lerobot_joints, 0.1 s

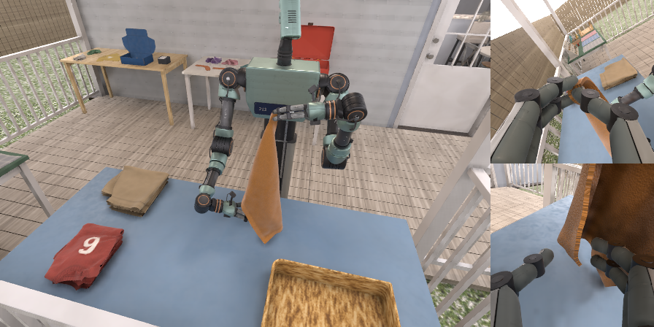R joints 20 3 55 75 -100 -34, 453 -45 885, -22 94 -24, 93 28 25, 44, tips 0 -31 145, 12 30 147, -12 30 147. L joints 44 3 115 85 -96 34, 480 21 1380, 9 -98 -17, -82 2 -57, 0, tips 0 7 144, 12 -1 146, -12 -3 147. Torso joints 797. Base. Camera 1268 73 1761, -79 -16 -59, -20 98 1
{"right_j1.pos": 19.7, "right_j2.pos": 3.1, "right_j3.pos": 55.0, "right_j4.pos": 75.3, "right_j5.pos": -100.4, "right_j6.pos": -34.0, "right_grip.pos": 35, "right_thumb_x.pos": 0.0, "right_thumb_y.pos": -31.1, "right_thumb_z.pos": 145.1, "right_index_x.pos": 11.5, "right_index_y.pos": 30.0, "right_index_z.pos": 146.7, "right_middle_x.pos": -11.5, "right_middle_y.pos": 30.0, "right_middle_z.pos": 146.7, "left_j1.pos": 44.3, "left_j2.pos": 3.4, "left_j3.pos": 114.9, "left_j4.pos": 84.6, "left_j5.pos": -95.9, "left_j6.pos": 33.5, "left_grip.pos": 0, "left_thumb_x.pos": 0.0, "left_thumb_y.pos": 6.6, "left_thumb_z.pos": 144.4, "left_index_x.pos": 11.5, "left_index_y.pos": -1.1, "left_index_z.pos": 146.0, "left_middle_x.pos": -11.5, "left_middle_y.pos": -2.7, "left_middle_z.pos": 146.6, "t1.pos": 796.8, "forward.pos": 0.0, "left.pos": 0.0, "turn_left.pos": 0.0}

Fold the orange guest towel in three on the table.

{"right_j1.pos": 19.1, "right_j2.pos": 2.8, "right_j3.pos": 56.0, "right_j4.pos": 75.2, "right_j5.pos": -100.3, "right_j6.pos": -33.5, "right_grip.pos": 35, "right_thumb_x.pos": 0.0, "right_thumb_y.pos": -31.4, "right_thumb_z.pos": 145.2, "right_index_x.pos": 11.5, "right_index_y.pos": 30.3, "right_index_z.pos": 146.8, "right_middle_x.pos": -11.5, "right_middle_y.pos": 30.3, "right_middle_z.pos": 146.8, "left_j1.pos": 44.3, "left_j2.pos": 3.5, "left_j3.pos": 115.0, "left_j4.pos": 84.7, "left_j5.pos": -95.8, "left_j6.pos": 33.5, "left_grip.pos": 0, "left_thumb_x.pos": 0.0, "left_thumb_y.pos": -23.7, "left_thumb_z.pos": 123.7, "left_index_x.pos": 11.5, "left_index_y.pos": 23.0, "left_index_z.pos": 130.9, "left_middle_x.pos": -11.5, "left_middle_y.pos": 23.3, "left_middle_z.pos": 130.6, "t1.pos": 796.9, "forward.pos": 0.0, "left.pos": -0.2, "turn_left.pos": 0.0}
